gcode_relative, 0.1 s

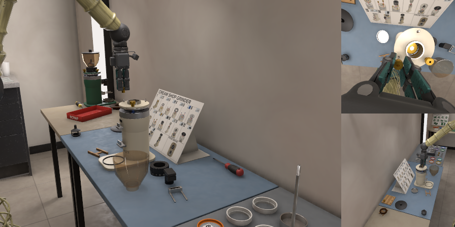R 541 -507 344, 1 0 -100, -67 -74 -1, 21. Base. Camera -569 -1347 594, 85 46 -27, 47 -88 -1

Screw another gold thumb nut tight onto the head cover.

G91 G1 X0.0 Y-0.4 Z-0.2 A0.0 B0.0 C0.0 S0.0
